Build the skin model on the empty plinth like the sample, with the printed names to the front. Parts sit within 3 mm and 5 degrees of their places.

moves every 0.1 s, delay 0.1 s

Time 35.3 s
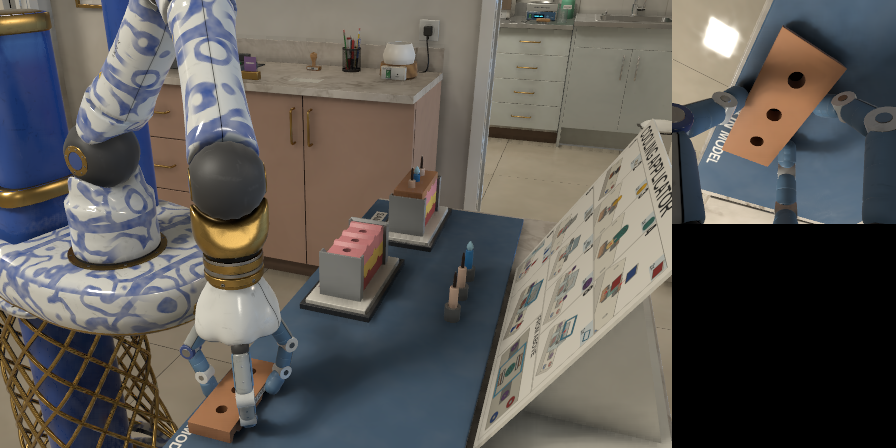C524 R471605385499600499593500464056t500459646i527519645m472520645e452499452

R500498500i495488498m506488498
R500492501500501500500
R501485503500503500500i495488497m505487497
R503476508500510500500
R506469513500518500500i496488497m504487497
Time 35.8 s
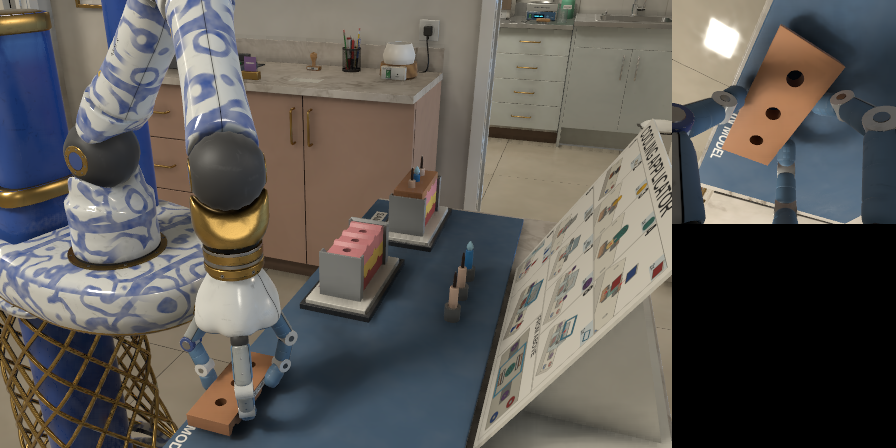C524 R472602386499600499593500462056t500458647i528518645m473519646e451498453

R509469521500527500500
R512474527500534500500
R513480529501538500500t500518496i497488498m503488497
R513485529501540499500e499494525
R513489530501540499500e500496525
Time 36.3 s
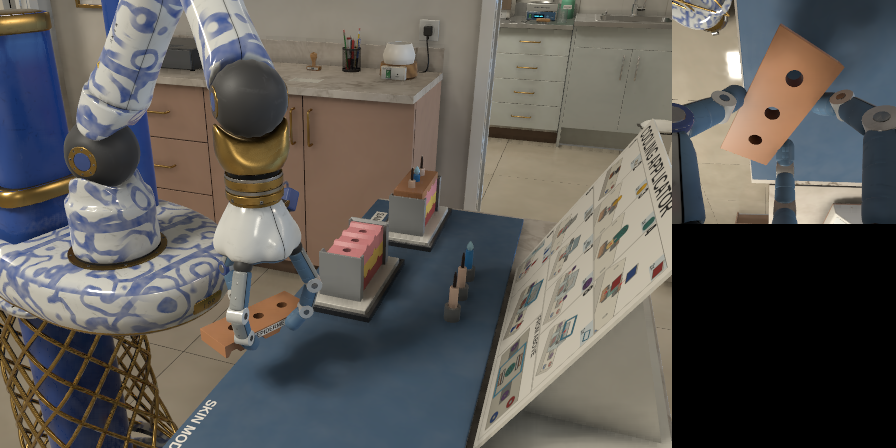C524 R477587397499600499561500421057t500457647i528517645m472518646e447492466

R513492530500540500500i498488498m502487498
R512494529500540500500
R512494529501539500500
R513495530501539500500
R513497530501540500500e503501524
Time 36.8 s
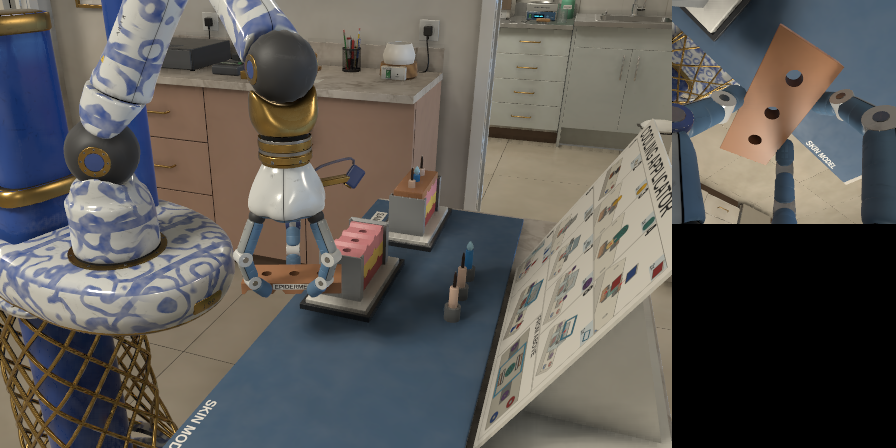C524 R484583413499600499490499400057t500457647i528517646m472517646e447490479

R513498530501540500500
R513498530501540500500
R513499530500540500500
R513499529500540500500
R513500529500540499500e507510529
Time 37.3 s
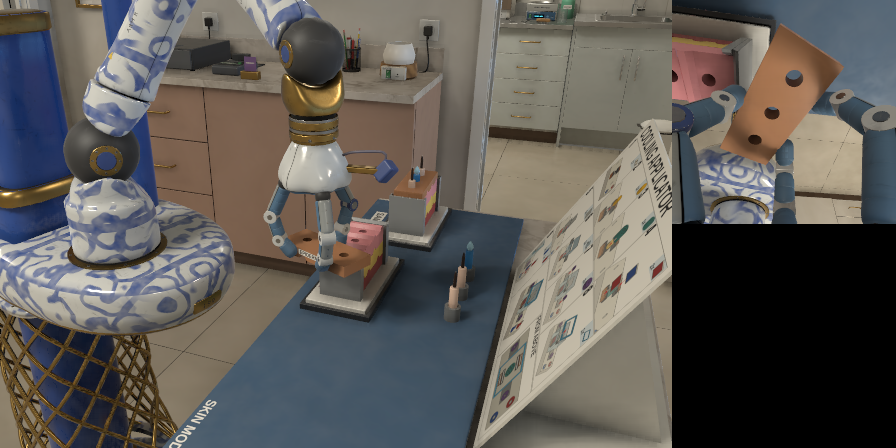C524 R492582429499600499424499435057t500457647i528517646m472517646e448491492

R512500529501540499500e508512531
R512499530501539500500
R513499529501538500500
R511500525500535500500
R509500521500530500500
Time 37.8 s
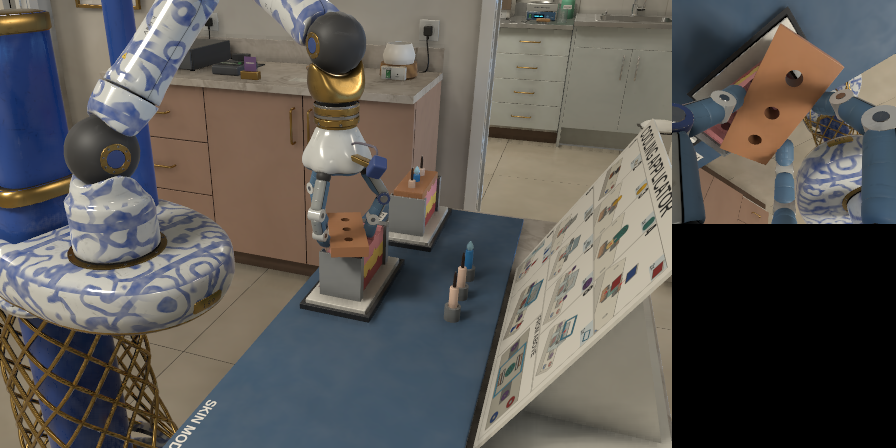C524 R500582445500600500400500503057t500457647i528517646m471517646e453498508

R507500515501521500500
R504500510501513500500
hold
R500499501500502500500
hold
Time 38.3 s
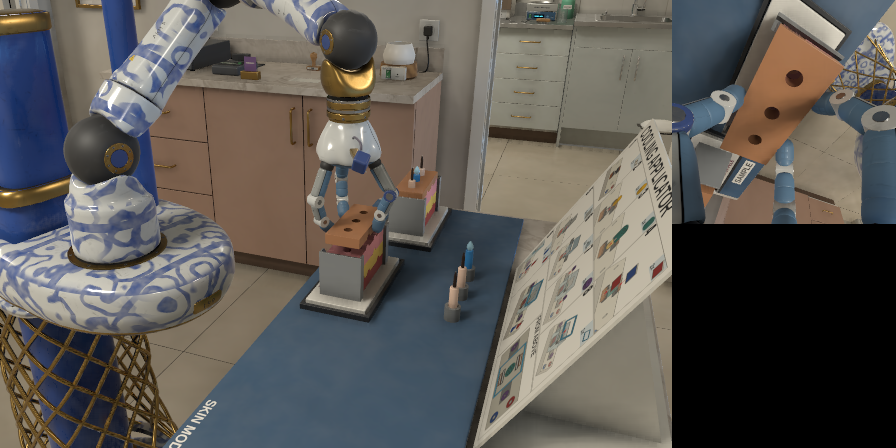C524 R503582453500600500407500537057t500457647i528517646m472517646e454502516

hold
R499504500501499499500
R498508501
R498510500500500499500
R500509500
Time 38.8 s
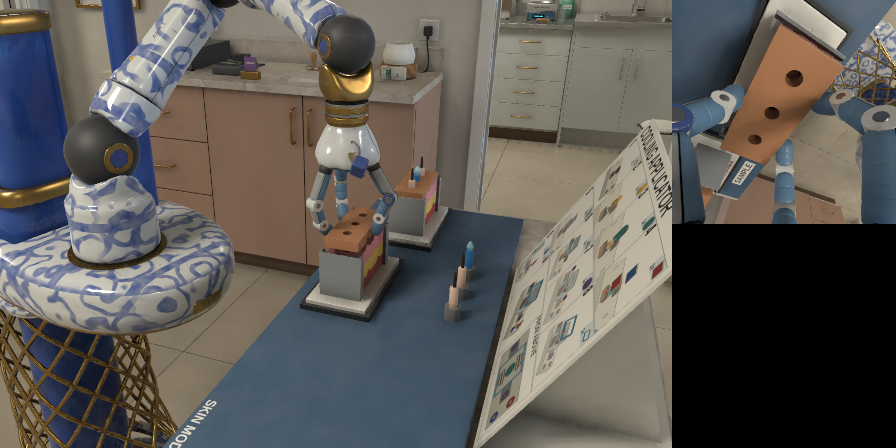C524 R503584453500600501407500538057t500457647i528517646m472517646e454502515

R500505500
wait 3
Rt500510498i498495499m502495499
Rt500501500i500500501m501500500
Rt500499500i501500500m499500500
Rt500499500i502500500m498500500
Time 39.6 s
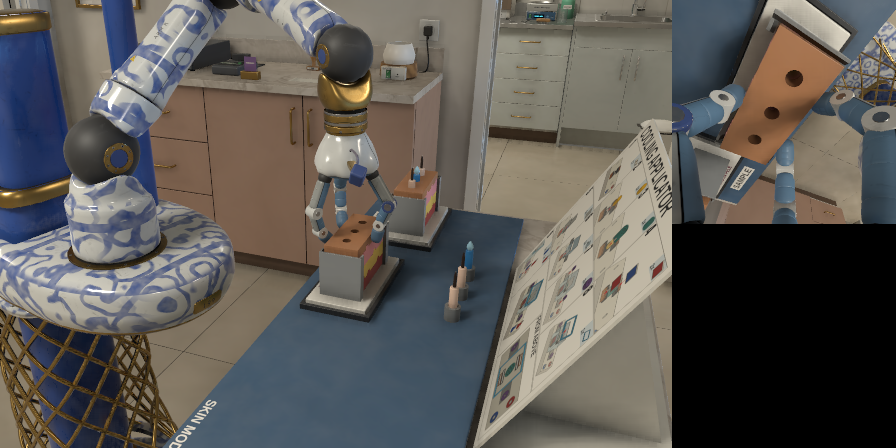C524 R503586453501600500407501538059t500455647i528518646m471518646e455503516

Rt500498500i503500500m497500500
Rt500498500i503501500m497501500
Rt500492499i513506500m487506500
hold
Rt500496499m491505500
Rt500502500i504502500
R500499500t500504500
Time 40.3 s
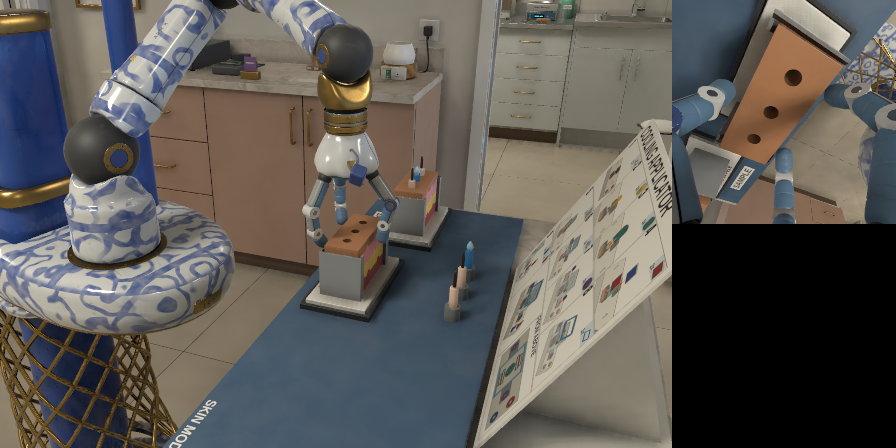C524 R503586453501600500407501538082t500447646i541524646m459524646e455503516

R500492500
R503485499t500503500i498498500m502498500
R514482496t500507500i493495500m507495500
R528482493t500512500i490494500m510494500
R543488490t500512500i490494500m510494500
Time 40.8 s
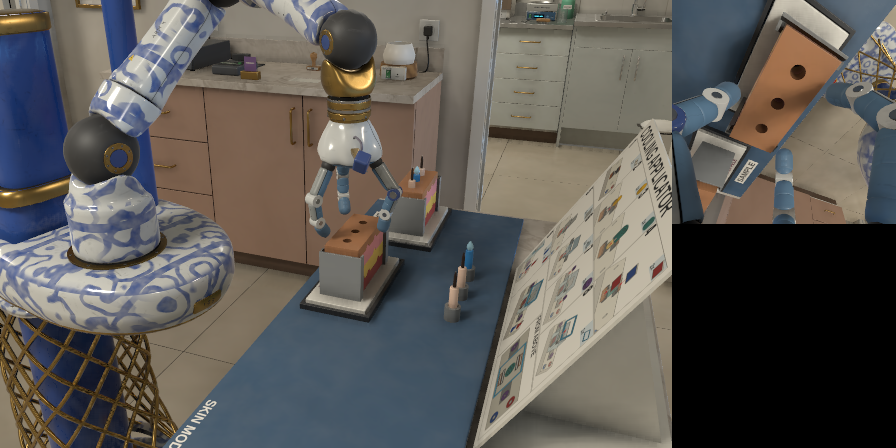C524 R505581452501600500407501538077t500452646i540523646m460523646e455502515

R552495487t500512500i490494500m510494500
R556501486500500500500t500512500i490494500m510494500
R554505486t500512500i490495500m510495500e538531471
R549512487t500512500i490495500m510495500
R540519489t500501500i498499500m501499500
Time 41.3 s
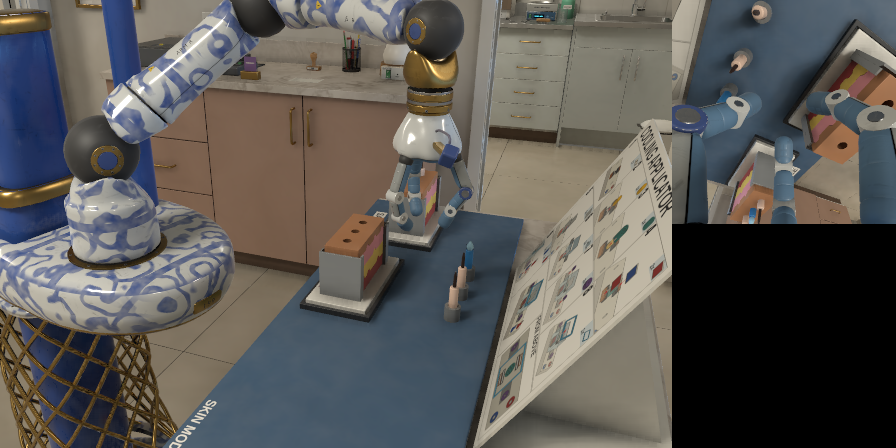C524 R532578445499600499407499538041t500472646i525514646m475514646e473514501

R525520493t500505498i493496497m507496497
R511517497t500504500i497498500m503498500
R503509499500501499500t500504501
Rt500502501i499499502
Rt500502499i497498499m502499499
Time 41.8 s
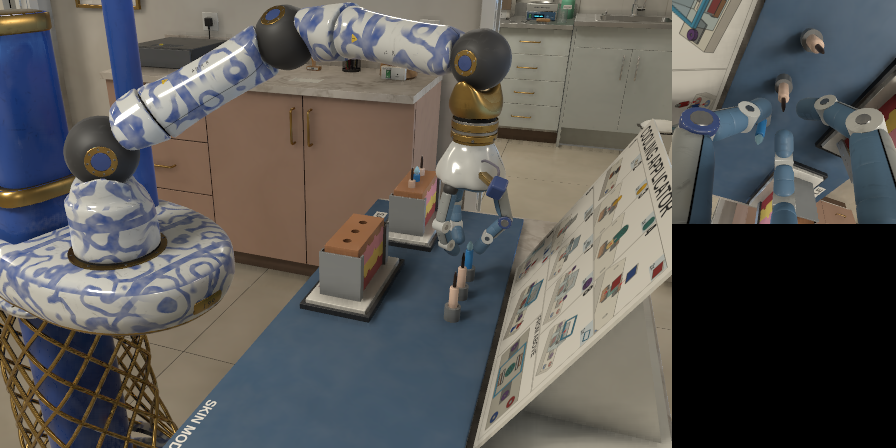C524 R543587441499600500408500538025t500480646i518510646m482510646e481524493

Rt500508497i490494496m509495496
R500501500t500501500i498499500m501500500
R500505500t500504499i495497498m505497498
R500509500t500496501i505503502m497502502
R500514500t500497501
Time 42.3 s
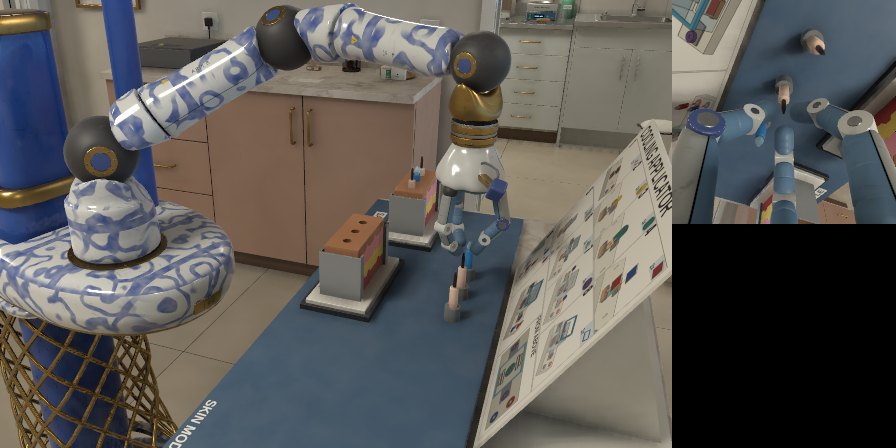C524 R543588441500600500408500538015t500484645i513507645m486508645e481524494

R499517500500499500500t500500501i501501502m498501502
R500515500t500503501i498499501m502499501
R500511500
Rt500504500i496497500m504498500
Rt500505500i496497500m504498500
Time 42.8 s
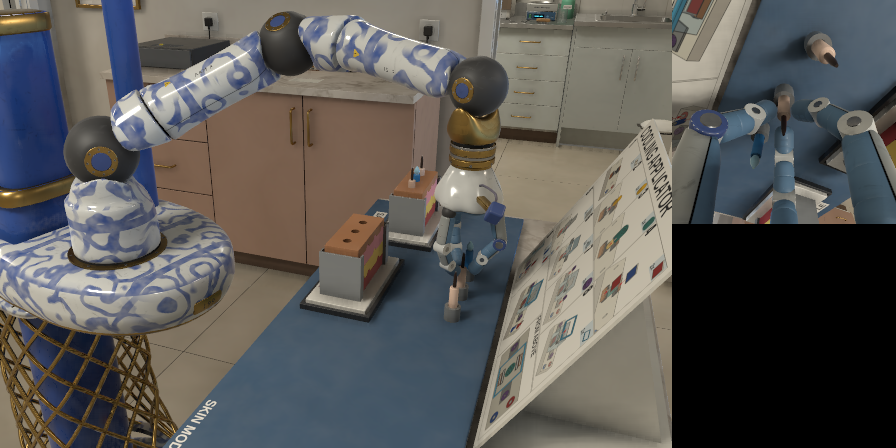C524 R543595441500600500407500538015t500485647i513508647m486508646e482526494

Rt500505500i496497500m504498500
R500500500t500505500i495497500m504497500
Rt500502498i496498497m503498498
Rt500505496i492496494m507495495
R500499500t500508495i488493492m511493493
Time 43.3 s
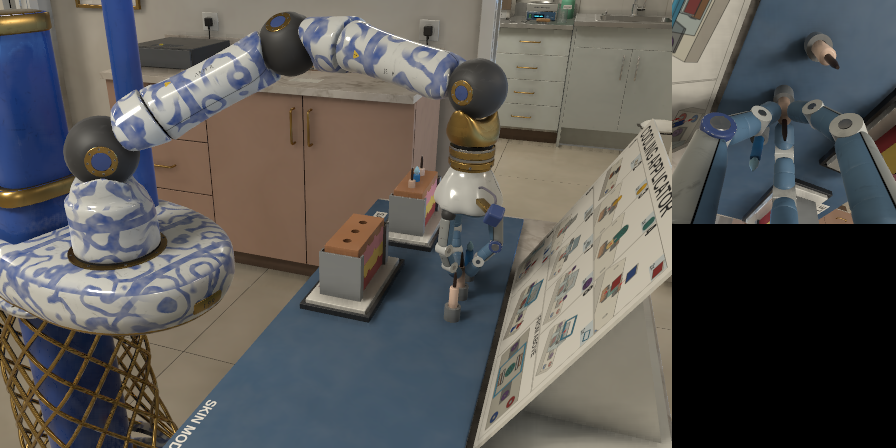C524 R543595441500600500407500538009t500488647i511506648m489507647e482526495

R500493500i489494494m511494494
R500485500
R500474500
R498464501e494489498
R492458504e491485502
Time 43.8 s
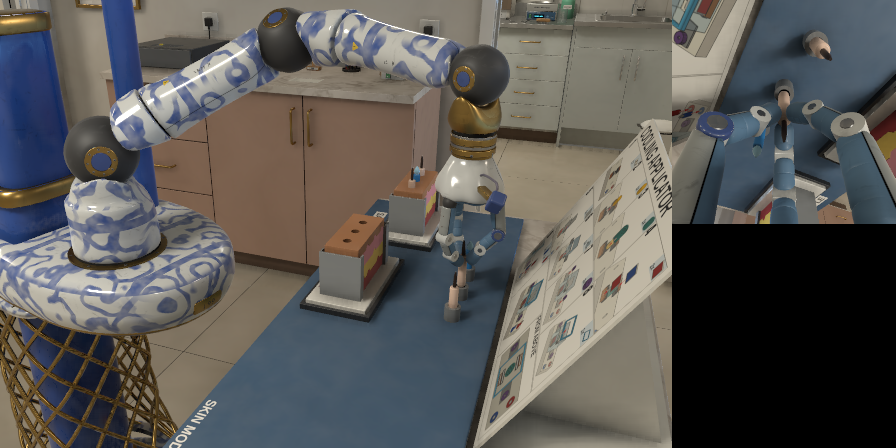C524 R544589441500600500407500538007t500489646i510505646m490506646e481524494

R485459508e486480507
R472466513e478475518
R461475518
R454487522
R452496523
